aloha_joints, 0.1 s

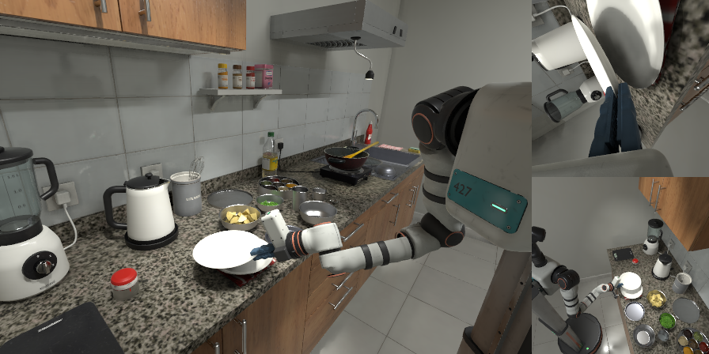R joints -23 7 100 -45 -29 -29, 415 -308 89, 79 -36 -50, -45 22 -87, 4. Torso joints 931. Camera 436 310 543, -6 -94 -34, -100 5 3
[-0.405, 0.115, 1.742, -0.783, -0.510, -0.503, 0.04, 0.931]

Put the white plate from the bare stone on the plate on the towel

[-0.470, 0.183, 1.696, -0.993, -0.535, -0.165, 0.00, 0.931]
